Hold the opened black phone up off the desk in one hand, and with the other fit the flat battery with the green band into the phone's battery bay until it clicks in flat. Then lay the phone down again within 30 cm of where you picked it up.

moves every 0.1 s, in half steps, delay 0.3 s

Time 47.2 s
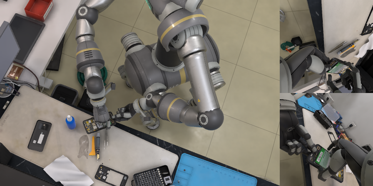C568 R489936390497600499533500406040t512503597i513575598m505536562r491534555l482533549e469880488 L499939394403496476503400501000t512468604i520456606m505455605r492464547l481465542e591869372

R499500542
R500502532
hold
hold
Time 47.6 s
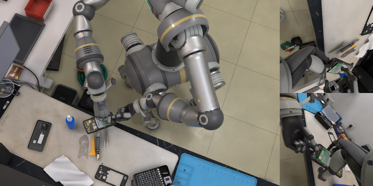C568 R490934396497600499533500406040t512503597i513575598m505536562r491534555l482533550e465880493 L498939394403496476503400501000t512468604i520456606m505455605r492464547l481465542e591869372

R502500500
hold
hold
R500506502
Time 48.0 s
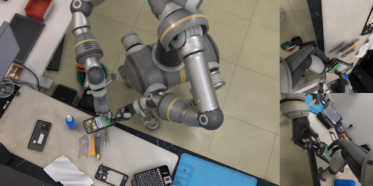C568 R490934400497600499533500406040t512503597i513575598m505536562r491534555l482533550e462880496 L499939394403496476503400501000t512468604i520456606m505455605r492464547l481465542e591869372

R498508502
R496508500
R494504497e500494498
R494502497
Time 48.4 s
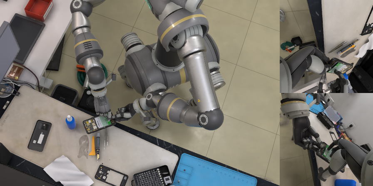C568 R490935400497600499533500406040t512503597i513575598m505536562r491534555l482533550e462881497 L499939394403496476503400501000t512468604i520456606m505455605r492464547l481465542e591869372

R492500497
R492502497
R492502495
R492502495
